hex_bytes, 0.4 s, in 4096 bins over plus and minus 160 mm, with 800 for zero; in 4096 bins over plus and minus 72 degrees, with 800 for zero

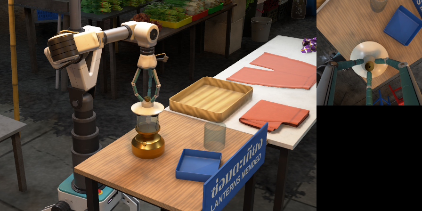R -48 829 1886, 0 100 0, -20 0 -98, 38, tips 0 -25 199, 22 13 199, -22 12 199. Base. Camera 1092, 0 42 91, 100 0 0

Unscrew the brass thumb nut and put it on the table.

800800800800800800D058008278017E17E58018247F4802800800800
